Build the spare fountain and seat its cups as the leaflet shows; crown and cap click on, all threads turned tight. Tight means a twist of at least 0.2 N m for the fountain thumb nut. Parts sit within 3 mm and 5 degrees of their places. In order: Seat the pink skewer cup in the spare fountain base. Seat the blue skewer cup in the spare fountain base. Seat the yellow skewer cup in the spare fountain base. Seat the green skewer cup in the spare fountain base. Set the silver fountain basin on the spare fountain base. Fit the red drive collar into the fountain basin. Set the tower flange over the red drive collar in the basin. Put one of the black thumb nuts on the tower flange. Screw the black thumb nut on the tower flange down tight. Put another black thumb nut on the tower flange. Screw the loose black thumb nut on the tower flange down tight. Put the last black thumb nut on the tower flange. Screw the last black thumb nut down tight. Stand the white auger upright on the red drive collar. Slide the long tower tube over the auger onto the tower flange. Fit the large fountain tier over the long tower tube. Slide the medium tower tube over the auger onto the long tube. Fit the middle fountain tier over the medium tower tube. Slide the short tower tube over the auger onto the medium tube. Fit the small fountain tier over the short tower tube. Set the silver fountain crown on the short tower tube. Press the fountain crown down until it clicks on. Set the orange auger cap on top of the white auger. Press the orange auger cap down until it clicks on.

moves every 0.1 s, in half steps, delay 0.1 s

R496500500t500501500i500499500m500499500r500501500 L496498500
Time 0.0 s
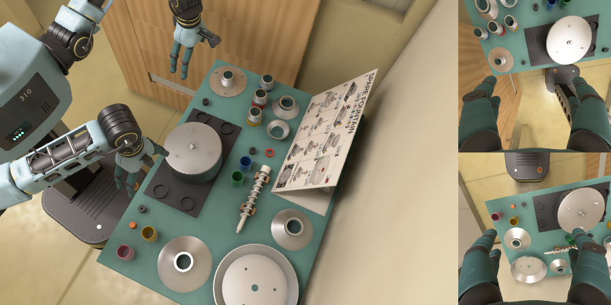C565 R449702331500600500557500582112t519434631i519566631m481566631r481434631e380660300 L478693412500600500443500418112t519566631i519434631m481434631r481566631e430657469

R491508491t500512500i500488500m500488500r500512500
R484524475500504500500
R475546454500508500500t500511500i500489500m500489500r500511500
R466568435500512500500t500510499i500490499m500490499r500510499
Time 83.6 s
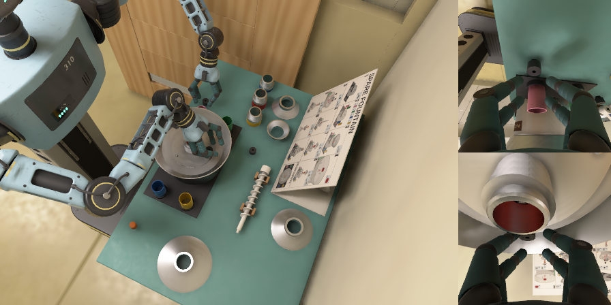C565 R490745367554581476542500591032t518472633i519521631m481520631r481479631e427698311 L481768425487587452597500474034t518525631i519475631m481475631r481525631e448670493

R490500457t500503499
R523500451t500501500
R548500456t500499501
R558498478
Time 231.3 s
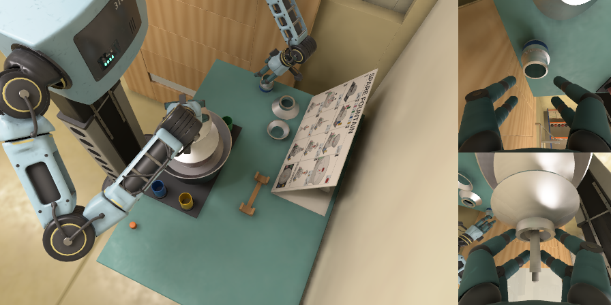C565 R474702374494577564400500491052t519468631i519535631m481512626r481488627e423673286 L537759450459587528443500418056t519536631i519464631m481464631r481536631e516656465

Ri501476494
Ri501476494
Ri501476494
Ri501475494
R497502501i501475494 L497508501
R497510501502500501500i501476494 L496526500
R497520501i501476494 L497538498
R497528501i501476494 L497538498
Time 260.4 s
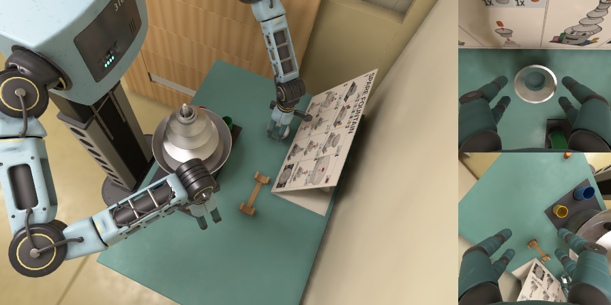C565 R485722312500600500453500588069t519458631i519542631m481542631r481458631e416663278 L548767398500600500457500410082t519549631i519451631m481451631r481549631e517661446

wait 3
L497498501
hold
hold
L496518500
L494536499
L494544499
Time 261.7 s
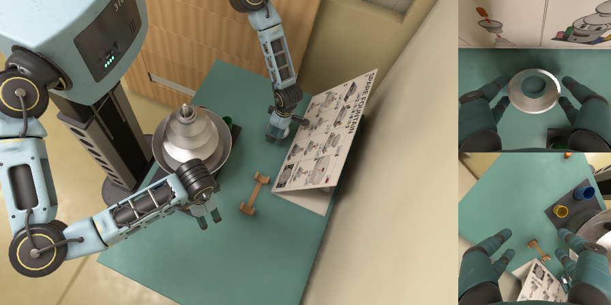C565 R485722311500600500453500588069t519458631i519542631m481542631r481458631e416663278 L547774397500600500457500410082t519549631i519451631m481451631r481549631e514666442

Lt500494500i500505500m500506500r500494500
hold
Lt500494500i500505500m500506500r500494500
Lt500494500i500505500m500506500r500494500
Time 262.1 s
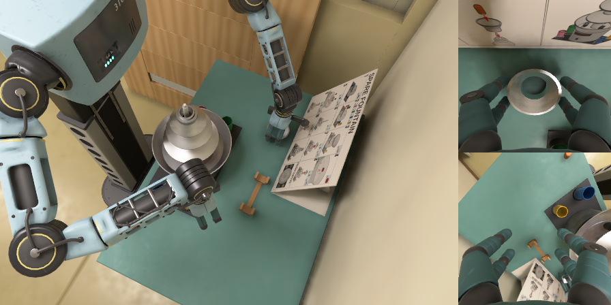C565 R485722312500600500453500588069t519458631i519542631m481542631r481458631e416663278 L547775397500600500457500410075t519545631i519454631m481455631r481545631e514666442

Lt500494500i500505500m500506500r500494500
Lt500494500i500505500m500506500r500494500
Lt500499500i500505500m500506500r500494500
Li500501500m500500501r500495500
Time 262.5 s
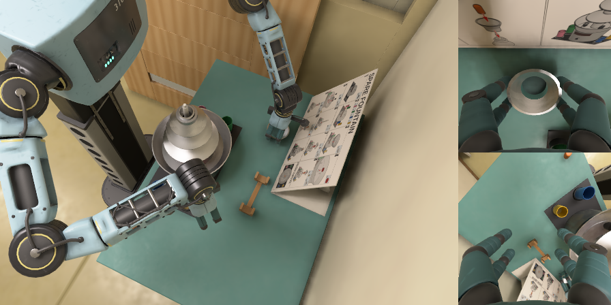C565 R485722312500600500453500588069t519458631i519542631m481542631r481458631e416663278 L547775397500600500457500410065t519539631i519458631m481460631r481539631e514666442

Lt500496500i500505500m500505500r500495500
Lt500488500i500515499m500515499r500486499
Lt500482498i500525496m500526495r500476496
Lt500482497i500527495m500528494r500474494
hold
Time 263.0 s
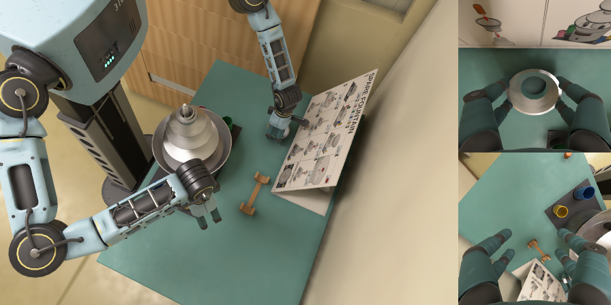C565 R485722312500600500453500588069t519458631i519542631m481542631r481458631e416663278 L547775397500600500457500410059t519537631i519461631m481462631r481535631e514666442

Lm500526495r500476495
Lr500477495
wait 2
R487506502500502500500t500513500i500488500m500487500r500512500 L497474498
R477514503 L495448493
R462524502501504498500t500512500i500488500m500488500r500512500 L485418473500502500500e525440509
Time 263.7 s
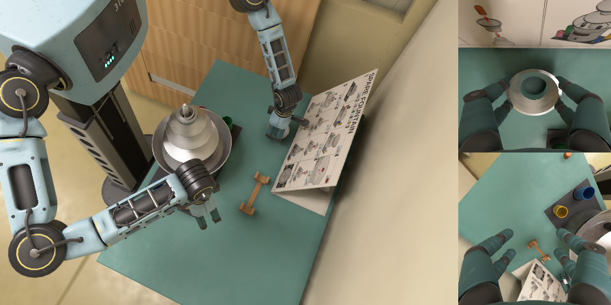C565 R484722312500600500454500589059t519464631i519538631m481537631r481463631e416663278 L547773397500600500457500410058t519536631i519462631m481463631r481534631e514666442

R452530503501506498500i500489500m500490500r500511500 L475398454500504500500
R443536503499510497500t500505500i500495500m500495500r500505500 L464390434502506501500
R442540502499510497500t500505500i500494500m500495500r500505500 L457392421500506500500
R442540502501512498500t500503500i500496499r500504499 L453396412500508500500
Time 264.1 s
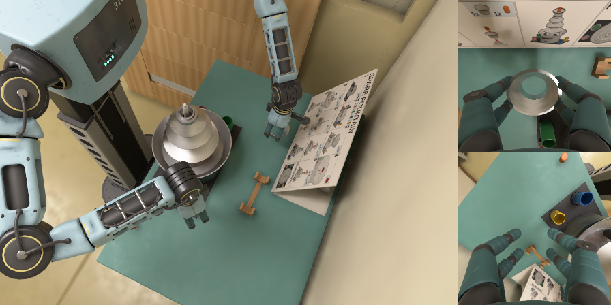C565 R477727312502600500457500590038t519473631i519527631m481526631r481474631e410662277 L543758389501600500455500410058t519536631i519462631m481463631r481534631e519655444

R442540504501512498500t500507498i500488497m500489497r500512497 L452400409500508500500
R442538504501512498500t500503500i500494499m500495499r500505499 L451402408502508501500
R442540504501512498500t500500501i500501501m500501501r500499501 L448404409502508501500
R442540504501512498500i500505501 L443402413499508502500
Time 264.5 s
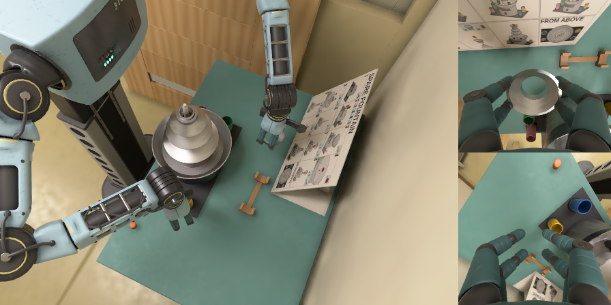C565 R468734312503600501463500593025t519478630i519519630m481519630r481481630e402661276 L536741374501600500452501413058t519536631i519462631m481463631r481534631e520646439

R443540503501512498500m500504501 L437398421499508502500
R443540503499512497500 L430396433499508502500
R442540504501512498500 L423394445500508500500
R442540504501512498500r500499500 L417394460500508500500
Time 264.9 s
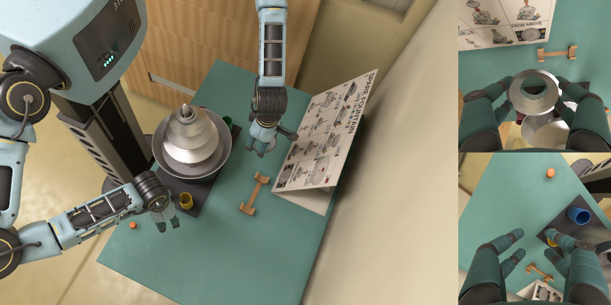C565 R459741312504600501470500595032t519476631i519524631m481524631r481477631e395660276 L525725361500600500448500415058t519536631i519462631m481463631r481534631e520639432

R444540505501512498500 L413392476500508500500e494438485
R444542505499512497500 L408394492500508500500
R445542504499512497500 L405396506501510503500
R445544504501512498500 L403398521501508503500
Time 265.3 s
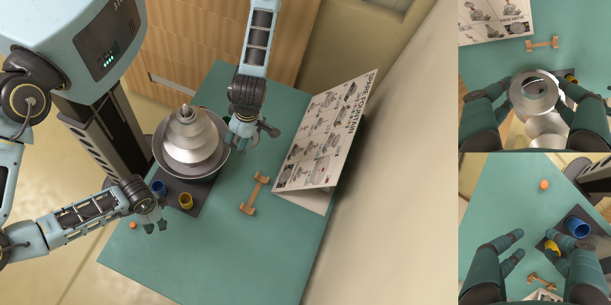C565 R450748313505600501477500597032t519476631i519524631m481524631r481476631e390658276 L511707357501600500444501417058t519536630i519462631m481463631r481534631e519629429

R445544504501512498500 L402402532501508503500
R447544505501512498500 L400406540500508500500
R449544506501512498500 L398410546502508501500
R450546504501512498500 L395414549502508501500
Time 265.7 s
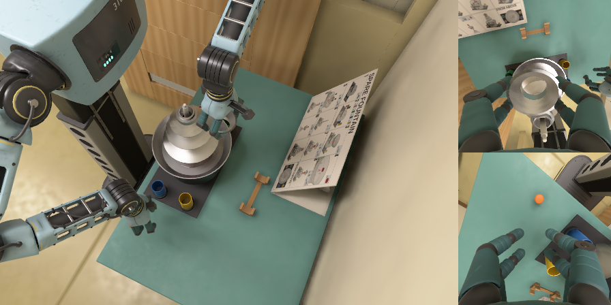C565 R441756313506600501483500599032t519476631i519524631m481524631r481476631e386657277 L495691361501600500440500420058t519536630i519462631m481463631r481534631e518620432

R451550505501510498500 L395426551501508503500e487452511
R457554503500510500500 L405464547
R463554504500508500500 L417508541501504503500
R476546502 L446540527
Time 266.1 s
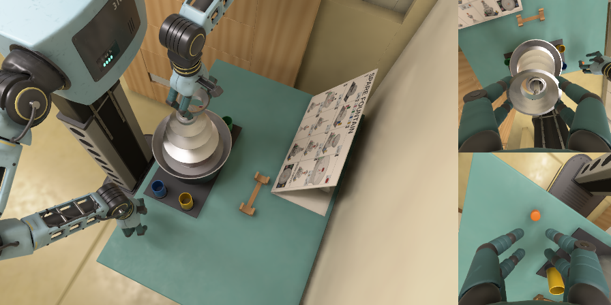C565 R434764313507600501489499599032t519476631i519524631m481524631r481476631e384658278 L479681369501600500437500423058t519536630i519462631m481463631r481534631e516612434

R486536504 L472552517
R496524503 L490542506
R499514502 L497528505
L498514503
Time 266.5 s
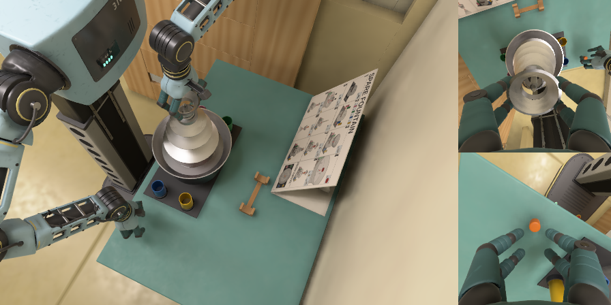C565 R432770313507600501491500600032t519476631i519524631m481524631r481476631e384662279 L474689371500600500436500423058t519536630i519462631m481463631r481534631e516613431

hold
hold
hold
hold
hold
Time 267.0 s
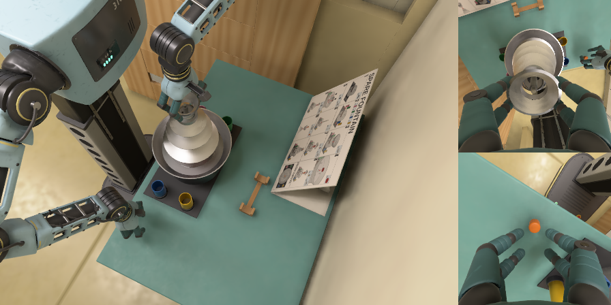C565 R431771313507600501491500600032t519476631i519524631m481524631r481476631e384662279 L474690371500600500436500423058t519536630i519462631m481463631r481534631e516614431

hold
hold
L500500504
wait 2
R498514503 L499504506
R498528503 L499512506
R497534505 L499520506
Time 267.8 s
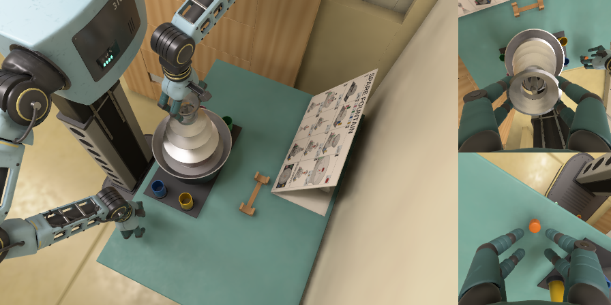C565 R431771313507600501491500600032t519476631i519524631m481524631r481476631e385663279 L474690371500600500436500423058t519536630i519462631m481463631r481534631e517615431

R498528503498500499500 L498524503
R499518502 L498524503
L498520503
hold
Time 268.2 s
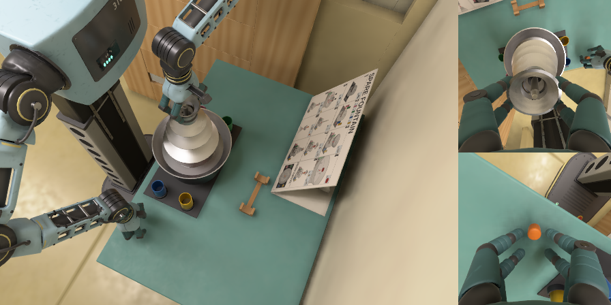C565 R431776313507600501491500600032t519476631i519524631m481524631r481476631e386666281 L474694371500600500436500423058t519536630i519462631m481463631r481534631e517616430

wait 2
Lt499488499i501519498m501520497r501483497
Lt500496500i500507500m500507500r500494500
Lt500501500i500499500m500499500r500501500
Lt500503500i500497500m500497500r500503500
Lt500505500i500495500m500495500r500505500
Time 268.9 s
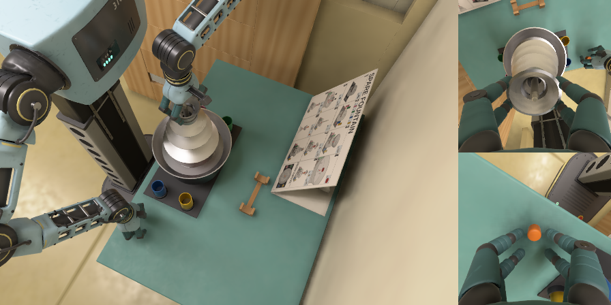C565 R431777313507600501491500600032t519476631i519524631m481524631r481476631e386666281 L474695372500600500436500423061t519537631i519460631m481461631r481536631e517617430

Lt500513500i500487500m500487500r500515500
Lm500489500
Lt500507500i500494500m500493500r500510500
Lm500499500r500503500
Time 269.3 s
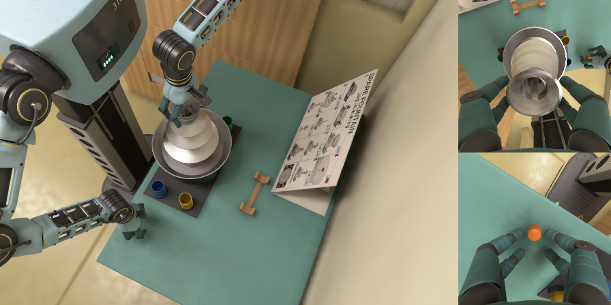C565 R431777313507600500491500600032t519476631i519524631m481524631r481476631e386666281 L474695372500600500436500423081t519548631i519450631m481452631r481547631e517617430

Li500502500
L501496503
L501480503
L501464503
L501460503
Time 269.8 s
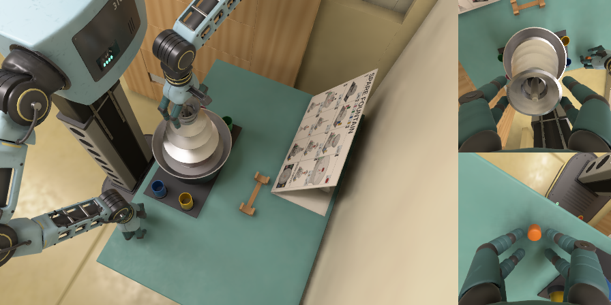C565 R431777313507600500491500600032t519476631i519524631m481524631r481476631e386666281 L474695372500600500436500423084t519550631i519450631m481450631r481550631e517617430

L501468503
L501480503
hold
hold
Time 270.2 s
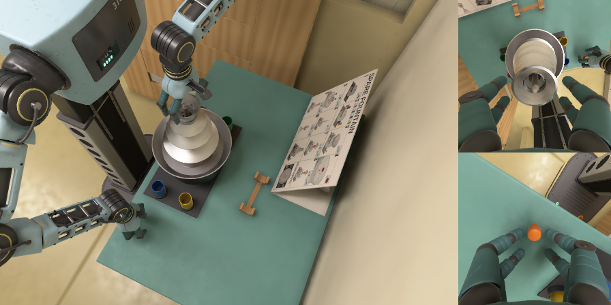C565 R431777313508600500491500600032t519476631i519524631m481524631r481476631e386666281 L474689372500600500436500423083t519550631i519450631m481450631r481550631e517614432

Lt499493500i500506500m500506500r500494500
Lt499487500i500512500m500512500r500488500
L498500503498500499500t500487500i500512500m500512500r500488500
Lt500489500i500512500m500512500r500488500
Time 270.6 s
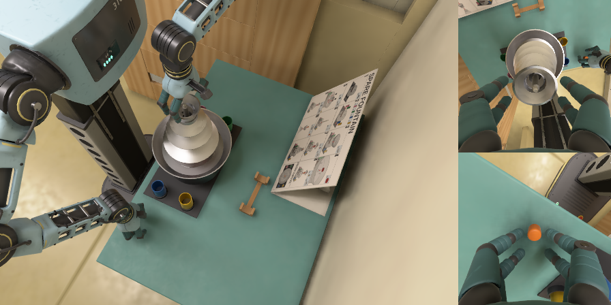C565 R431777313507600501491500600032t519476631i519524631m481524631r481476631e386666281 L474689371500600500436500423073t519544631i519454631m481455631r481545631e517614432

Lt500495500i500505500m500505500r500495500
Lt500497500i500505500m500505500r500495500
Lt500496500i500506500m500506500r500494500
Lt500488498i500518497m500518497r500482497
